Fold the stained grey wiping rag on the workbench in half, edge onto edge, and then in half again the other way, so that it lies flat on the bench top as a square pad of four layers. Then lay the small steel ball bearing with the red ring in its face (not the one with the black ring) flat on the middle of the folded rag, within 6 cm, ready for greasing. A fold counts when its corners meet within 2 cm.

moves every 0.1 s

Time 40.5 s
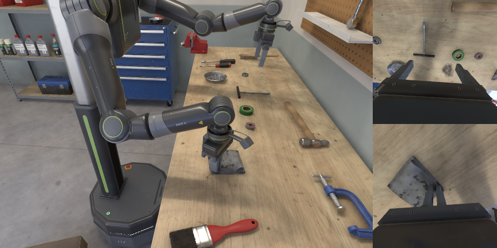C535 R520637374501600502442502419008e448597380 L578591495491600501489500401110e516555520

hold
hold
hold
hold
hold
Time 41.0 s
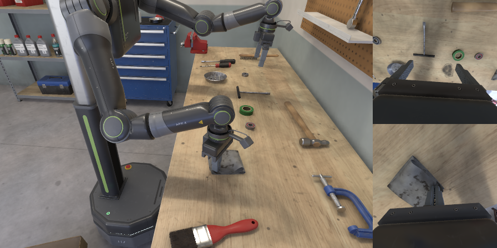C535 R520637374501600501442501419002e448597380 L578591495491600501489500401110e516555520

R498499501
R497498499
R496497497
R495497495
R495498495
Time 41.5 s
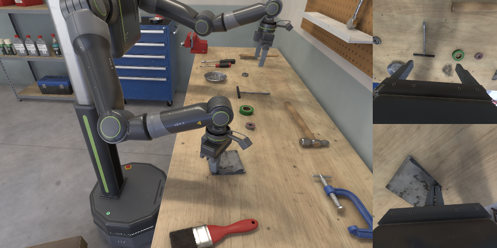C535 R519637373501600501442501419002e447597378 L578591495491600501489500401110e516555520

R495498495
R495499496
R497499498
hold
hold
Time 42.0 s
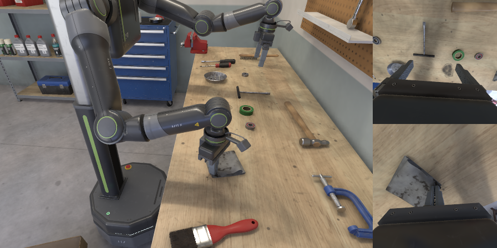C535 R518637370501600501442501419002e445596377 L578591495491600501489500401110e516555520

R499494501
R498489500
R498487499
R498487499
R498487499
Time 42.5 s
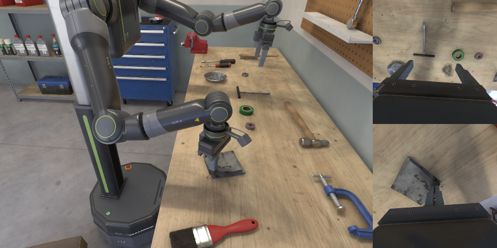C535 R517631370501600501442501419002e445594374 L578591495491600501489500401110e516555520

R498489498
hold
hold
hold
hold
R499501500505496497500
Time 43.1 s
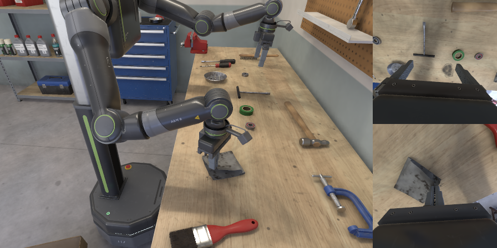C535 R517629369501600502443502418002e445593373 L578591495491600501489500401110e516555520

R499504499510493494500
R498505498512492493500
R497506498511491494500
R498505498511491494500
R499505499511491494500
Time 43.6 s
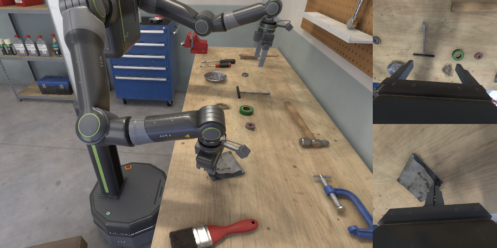C535 R517633368510597522456524413002e439589366 L578591494491600501489500401110e516555520

R499506499510492494500
R498506500508493495516
R498503500505496497500
hold
hold
